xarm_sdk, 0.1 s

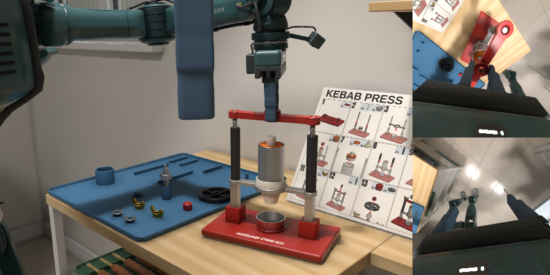R 378 -325 383, 0 0 -100, 0 -100 0, 110. L 526 216 258, 3 0 -100, -28 -96 -1, 31. Base. Camera 376 -652 425, 3 97 -24, 100 -3 -2
right.set_servo_cartesian([377.7, -325.1, 382.8, 180.0, 0.0, -0.1])
right.set_gripper_position(850)
left.set_servo_cartesian([526.4, 215.6, 257.5, -179.3, -1.8, -16.0])
left.set_gripper_position(238)
base.move(0.0, 0.0, 0.0)

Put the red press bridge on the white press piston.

right.set_servo_cartesian([377.6, -325.1, 382.9, 180.0, 0.0, -0.1])
left.set_servo_cartesian([526.6, 215.7, 245.5, -179.3, -1.8, -16.0])
left.set_gripper_position(159)
